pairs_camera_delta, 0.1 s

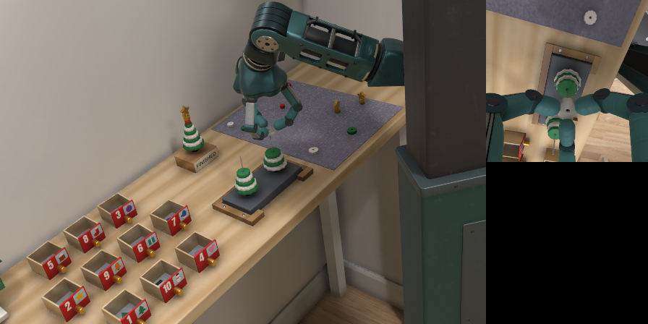R 50 -59 1205, 17 82 55, 53 39 -75, 20, tips 0 -17 136, 16 9 136, -16 9 136. Base. Camera 1592, -17 -81 -55

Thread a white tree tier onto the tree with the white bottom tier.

position x=+2 y=+9 z=+6 rotation rx=+0.0 ry=-0.1 rz=+0.0 grip=-15 thumb thumb_x=+0 thumb_y=+1 thumb_z=-1 index index_x=-1 index_y=-2 index_z=-2 middle middle_x=+2 middle_y=-3 middle_z=-1 | base forward=+0 left=+0 turn_left=+0.0
